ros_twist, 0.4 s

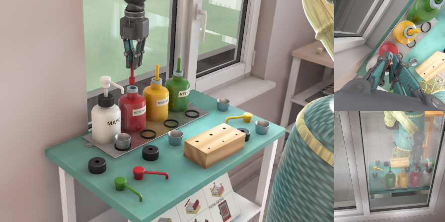R 848 49 241, 0 0 -100, -83 -56 0, 10. Camera -298 719 751, 72 -51 -46, -56 -83 5

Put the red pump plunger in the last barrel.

twist: {linear: {x: -0.001, y: -0.005, z: -0.052}, angular: {x: 0.00, y: 0.00, z: 0.00}}
gripper: {position: 0.008}
